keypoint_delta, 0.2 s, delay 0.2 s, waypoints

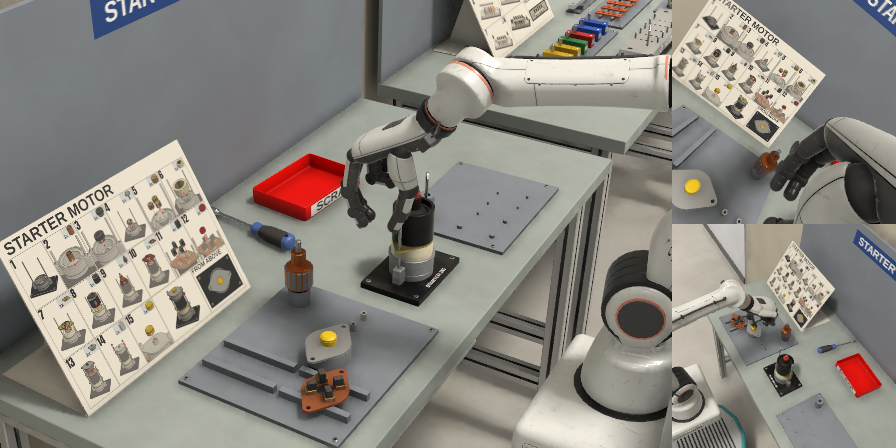R 72 882 1491, -1 100 -1, -86 0 51, 30, tips 21 40 177, 34 91 178, 9 92 178, -14 57 94, -30 55 84. Base. Camera 1109, 0 51 86, 100 0 0

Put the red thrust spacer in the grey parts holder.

R542500588496500504504500499t500500500i500500500m500500500r499500500l500500500 B500500500
